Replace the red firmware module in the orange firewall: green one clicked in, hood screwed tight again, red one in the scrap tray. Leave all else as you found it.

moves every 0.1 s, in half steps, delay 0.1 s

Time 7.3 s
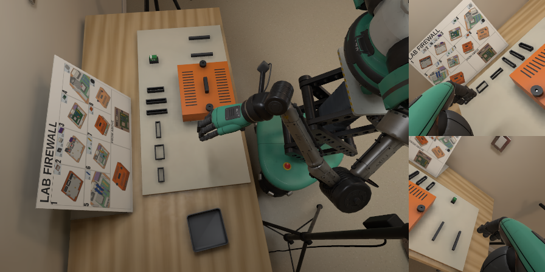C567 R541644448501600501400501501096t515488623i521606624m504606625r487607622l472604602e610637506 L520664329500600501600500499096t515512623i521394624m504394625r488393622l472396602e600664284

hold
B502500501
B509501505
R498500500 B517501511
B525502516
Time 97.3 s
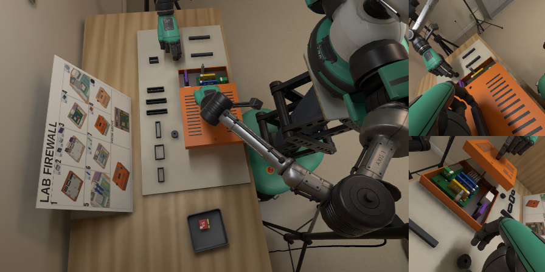C567 R481696425500600500520500402040t515519624i523574626m507574625r490540566l478539559e547628481 L515674352501600499510499401036t515488625i515419625m506455562r490458556l478458551e574615267

L489496612e435488569
L488498605e443486570
L490502588e454490564
L494506566e468496548
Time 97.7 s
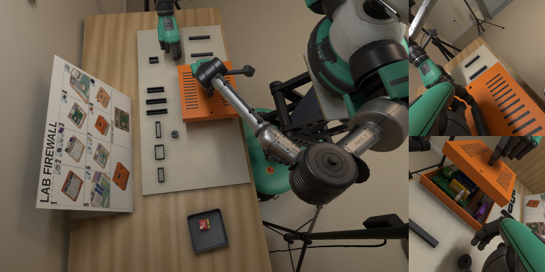C567 R481696425500600500520500402040t515519624i523574626m507574625r490540566l478539559e547629481 L512674375501600497510497401035t515487625i515419625m506455562r490458556l478458551e560613282

L498518540e479506531
L499526520e487512518
L499530506e493514509
L500528500500500500500e495514505
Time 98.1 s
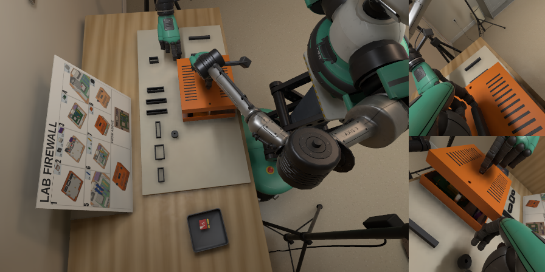C567 R481696425500600500520500402040t515519624i523574626m507574625r490540566l478539559e547629481 L512679383501600498510498401035t515488625i515419625m506455562r490458556l478458551e554613289

L500518500e498508502
L500504500e500502500
Le500500500
hold
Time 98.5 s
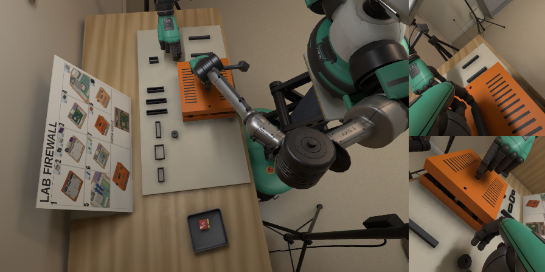C567 R481696425500600500520500402040t515519624i523574626m507574625r490540566l478539559e547629481 L511682383501600498510498401035t515488625i515419625m506455562r490458556l478458551e554615290

hold
R500498500
hold
L502496500
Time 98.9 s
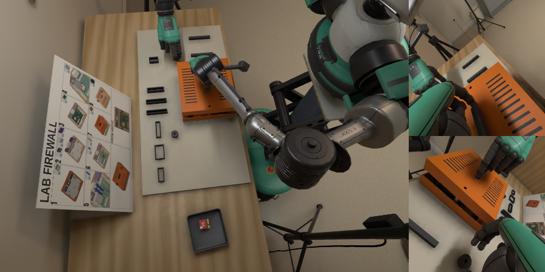C567 R481696425500600500520500402040t515519624i523574626m507574625r490540566l478539559e547629481 L511682383501600498510498401035t515488625i515419625m506455562r490458556l478458551e554615290

hold
hold
hold
hold
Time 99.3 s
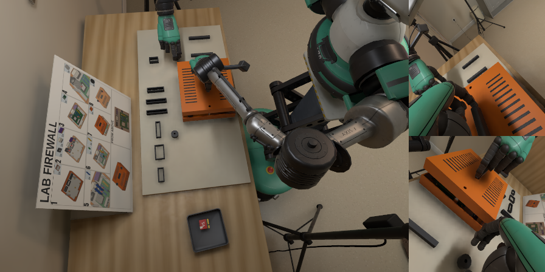C567 R481696425500600500520500402040t515519624i523574626m507574625r490540566l478539559e547629481 L512682383501600498510498401035t515488625i515419625m506455562r490458556l478458551e554615290

L500498498
L500502498
L500506500
L502508500t501467492r500499499
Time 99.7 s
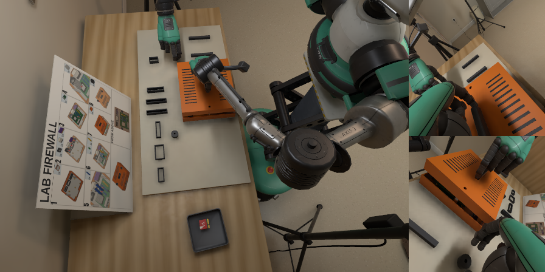C567 R481696425500600500520500402040t515519624i523574626m507574625r490540566l478539559e547629481 L511683383501600498510498401035t515488625i515419625m506455562r490458556l478458551e554615290

L502508500
L502504500
hold
hold
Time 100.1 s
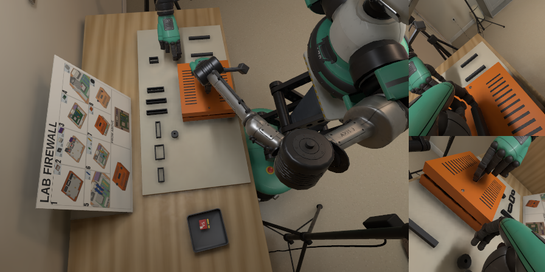C567 R481696425500600500520500402040t515519624i523574626m507574625r490540566l478539559e547629481 L512685383501600498510498401035t514487624i515419625m506455562r490457556l478458551e554617290

L500500500
L500506500
L500508500
L502508500t501475495i503525495
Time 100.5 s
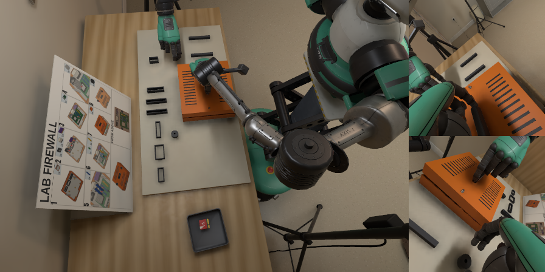C567 R481696425500600500520500402040t515519624i523574626m507574625r490540566l478539559e547629481 L511686383501600498510498401035t514487624i515419625m506455562r490457556l478458551e553617290

L502504500t500492499i501509499
Lt500501500i500499500
Lt500501500
Lt500501500i500498500
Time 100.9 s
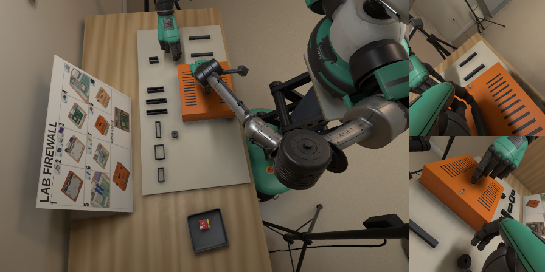C567 R481696425500600500520500402040t515519624i523574626m507574625r490540566l478539559e547629481 L511687383501600498510498401038t514489624i515417625m506455562r490457556l478458551e553618290

L500500498t500501500i500498500
Lt500506500i500495500m500501502r500501501l500501501
Lt500505500m500501506r500501502
L502498500i500496500r500500505l501502505
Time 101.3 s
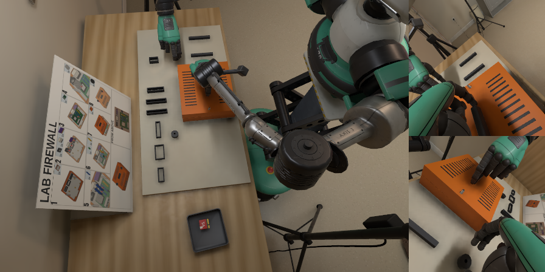C567 R481696425500600500520500402040t515519624i523574626m507574625r490540566l478539559e547629481 L511687383501600498510498401044t514493624i515413625m506456564r490458556l478458551e553618290

L502490500t501506500i501493500m500500506r500501504l501501503
L500482500t501509500i501490500m500500506r500501507l501501506
L500472500i500494500e502482500
L500466500t500504500m500500503r500501504l500501504
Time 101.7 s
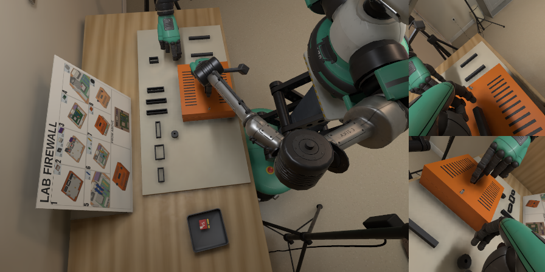C567 R481696425500600500520500402040t515519624i523574626m507574625r490540566l478539559e547629481 L512685383501600498510498401057t515502625i515403625m506456572r490459563l479460557e554617290

L500470500r500500502
L500478500r500500501
L500486500
hold
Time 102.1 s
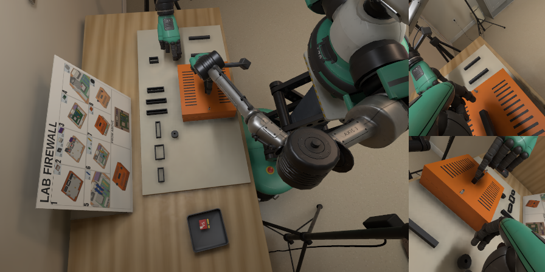C567 R481696425500600500520500402040t515519624i523574626m507574625r490540566l478539559e547628480 L511679383500600498510498401059t515504624i515403625m506456574r490459566l478461559e554614289

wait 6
Li501499500m500500501
L500500502t500502500i503497500m499500512
Lt500505500i506494500m499486535
L500500500t500507499i507493499m499463546
Lt500506498i506495499m501443536
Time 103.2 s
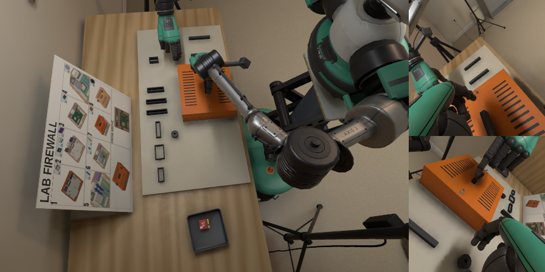C567 R481696425500600500520500402040t515519624i523574626m507574625r490540566l478539559e547628481 L511679383501600498510498401064t515506624i518399625m505455590r490459566l478461559e554614290

Lm501452516
Lm501472502
Lt500501500
hold
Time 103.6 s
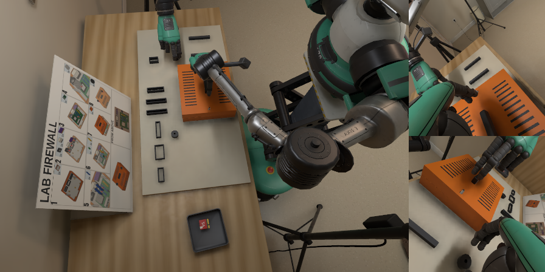C567 R481696425500600500520500402040t515519624i523574626m507574625r490540566l478539559e547628481 L511679383501600498510498401096t515512623i524395625m506397626r490459566l478461559e554614290

hold
hold
L500500498500498500500t500499500i500501500m500501500
L494500489500486500500t500494501i500506501m500507500
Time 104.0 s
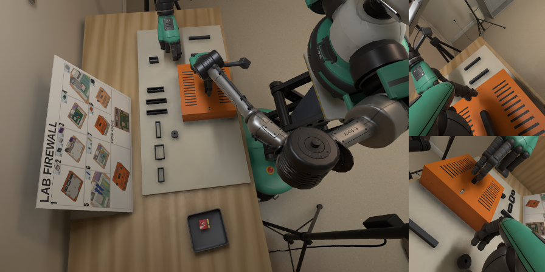C567 R481696425500600500520500402040t515519624i523574626m507574625r490540566l478539559e547628481 L511679383501600498510498401096t515512623i524395625m506394625r490459566l478461559e554614290

L485500477500470500500t500489501i500511500m500512500
L474500461502448502500t500485501i500508499m500513500e521458479
L464500448502430502500t500487500i500505498m500513500
L461500441500422502500t500488500i500507499m500512500
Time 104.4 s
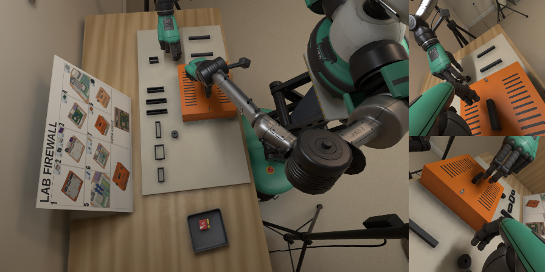C567 R481696425500600500520500402040t515519624i523574626m507574625r490540566l478539559e547629481 L507680377501600498538498408076t515499624i524408626m506407625r490459566l478461559e557609287

L461500439500420502500t500486500i500512500m500512500
L461504441500420502500t500487500i500513500m500512500e515468496
L459504441500418500500t500496500i500512500m500505500e507496491
L459504439500418500500t500498500i500505500m500505500e500502498
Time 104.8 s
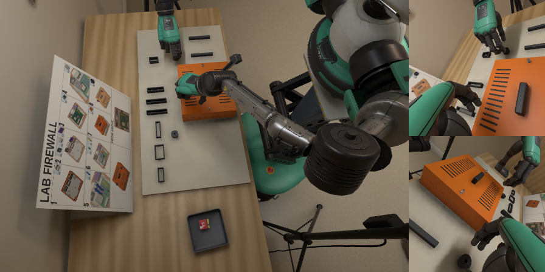C567 R481695426500600500520500402040t515519624i523574626m507574625r490540566l478539559e547629481 L498680364501600499583499444047t515483624i524421625m506422625r490459566l478461559e561599285

L457506439500418502500t500498500i500503500
L458504443498422502500t500494500i500502500m500504500
L462510447498428502500t500499500i500501500m500501500
L467518452498442502500t500494499i500503499m500503499e482508522
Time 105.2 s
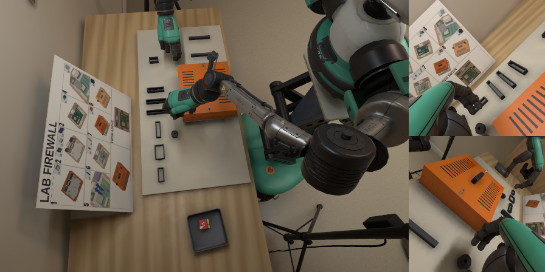C567 R481696425500600500520500402040t515519624i523574626m507574625r490540566l478539559e547628481 L490681352500600500600500499039t515480624i524426625m506426625r490459566l478461559e561600285

L474528460498456500500t500501500i500500501m500499500e482510522
L480538471498472500500i500499500
L487546480498484500500e487534504
L490544484e491542495
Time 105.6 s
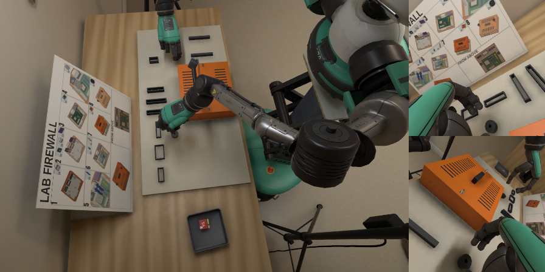C567 R481696425500600500520500402040t515519624i523574626m507574625r490540566l478539559e547629481 L484688344500600500596500527039t515480624i524426625m506426625r490459566l478461559e557603289

L494538487e495534493
L497522493
hold
hold
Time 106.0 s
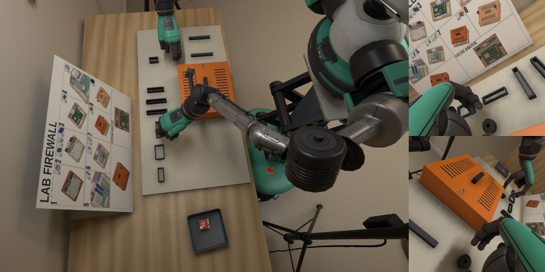C567 R481696425500600500520500402040t515519624i523574626m507574625r490540566l478539559e547628481 L483694342500600500596500529040t515481624i524425625m506426625r490459566l478461559e556609288

hold
R500510500t500502500i500499500 L502510500t500496500i500504500m500504500
R500520500t501506499i500496499m499497499 L502520500
R500528500t500503500i500497500m500498500 L500528500t500499500i500501500m500501500
